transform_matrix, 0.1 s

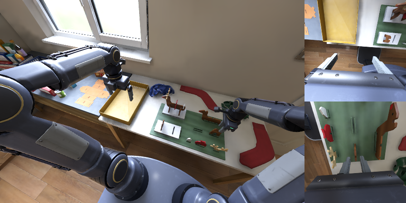R 480 -257 118, -1 0 -100, 100 1 -1, 30. L 358 320 315, 0 0 -100, 0 -100 0, 110. Base. Camera 44 27 746, 60 22 -77, 35 -94 0
right matrix: -0.014 1.000 -0.005 0.480 1.000 0.014 0.001 -0.257 0.001 -0.005 -1.000 0.118; gripper: 0.030
left matrix: 1.000 0.000 -0.002 0.358 0.000 -1.000 -0.001 0.320 -0.002 0.001 -1.000 0.315; gripper: 0.110
base: 0.000 0.000 0.000

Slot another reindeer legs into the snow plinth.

right matrix: -0.014 1.000 0.002 0.480 1.000 0.014 0.004 -0.256 0.004 0.002 -1.000 0.113; gripper: 0.017
left matrix: 1.000 0.000 -0.001 0.358 0.000 -1.000 -0.001 0.320 -0.001 0.001 -1.000 0.315
